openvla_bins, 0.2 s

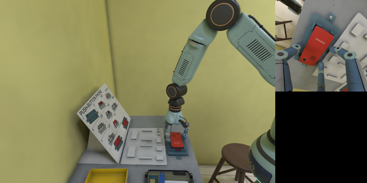R 177 229 871, -1 94 34, -100 -4 8, 71, tips 0 -62 147, 30 18 148, -30 17 148. Base. Camera 573, -6 -94 -34

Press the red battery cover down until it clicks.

137 124 125 128 129 125 214 128 126 128 135 132 127 122 131 128 128 128 128
